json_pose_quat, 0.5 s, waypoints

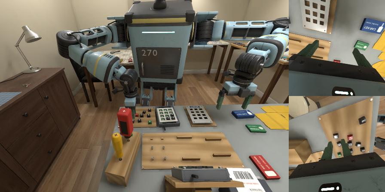R 382 -101 56, 0 2 -100, -99 -11 0, 28. L 344 370 127, 1 -1 -100, -17 99 -1, 110. Base. Camera 901 62 510, -83 -16 -53, -17 98 -3
{"right": {"position": [0.382, -0.101, 0.056], "rotation": [0.007, -0.744, 0.668, 0.007], "gripper": 0.028}, "left": {"position": [0.344, 0.370, 0.127], "rotation": [0.006, -0.084, 0.996, -0.003], "gripper": 0.110}, "base": [0.000, 0.000, 0.000]}

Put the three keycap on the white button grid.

{"right": {"position": [0.384, -0.108, 0.034], "rotation": [0.005, -0.725, 0.689, 0.005]}, "left": {"position": [0.345, 0.370, 0.127]}}
